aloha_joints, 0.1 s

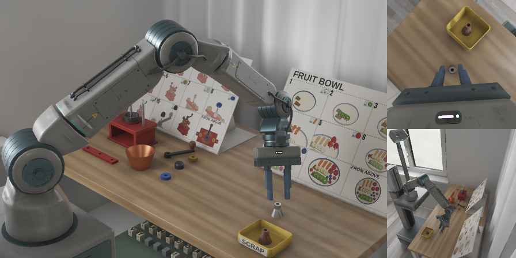R joints 21 51 5 79 -31 64 -50, 577 -266 59, -28 -34 -90, -76 65 -1, 32. Torso joints 495. Camera -546 -1069 858, 65 64 -41, 70 -71 1
[0.371, 0.888, 0.086, 1.387, -0.546, 1.115, -0.869, 0.29, 0.495]

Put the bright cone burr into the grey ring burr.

[0.369, 0.899, 0.083, 1.390, -0.549, 1.102, -0.862, 0.29, 0.495]
